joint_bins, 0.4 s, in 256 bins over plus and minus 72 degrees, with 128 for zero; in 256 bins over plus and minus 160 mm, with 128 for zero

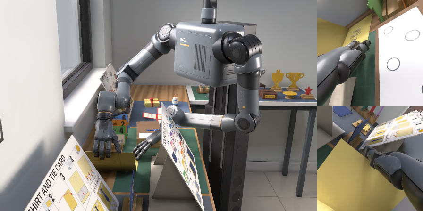R joints 30 38 -55 104 41 -50 7, 532 -21 100, 2 2 -100, 59 80 2, 0, tips 67 95 79, 27 81 104, 6 85 111, -16 79 106. L joints -11 8 -75 92 -46 -72 74, 265 -92 -13, 2 7 -100, -99 12 -1, 29, tips 58 -103 74, 33 -143 94, 6 -154 100, -22 -145 97. Torso joints 750. Base. Camera 1070 1074 717, -55 -77 -32, -82 58 1

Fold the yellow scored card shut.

124 141 131 146 132 115 132 0 128 128 128 128 128 128 128 128 128 128 128 128 128 128 128 128 128 128 128 73 128 128 128 128 129 131 128 127 126 128 128 128 128 128 128 128
